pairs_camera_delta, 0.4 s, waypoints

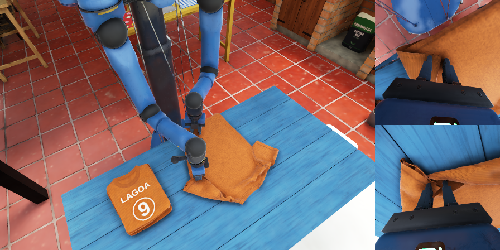R 45 218 940, 7 61 79, -13 -78 62, 26. L 44 32 1086, 8 62 78, 99 4 -12, 28. Base. Camera 1676, -7 -61 -79

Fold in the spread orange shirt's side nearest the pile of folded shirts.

R: position x=+0 y=-1 z=-1 rotation rx=+0.0 ry=+0.1 rz=-0.2 grip=-7 | L: position x=-1 y=+1 z=+0 rotation rx=-0.4 ry=+0.2 rz=+0.5 grip=-5 | base forward=+0 left=+0 turn_left=+0.0
